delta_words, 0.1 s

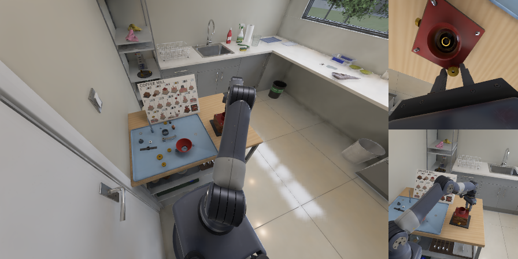R 252 639 714, 0 100 -1, -88 1 48, 33. Base. Camera 748, 0 77 64, 100 0 0

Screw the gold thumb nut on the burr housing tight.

R right 0 tipaway 0 B500500500
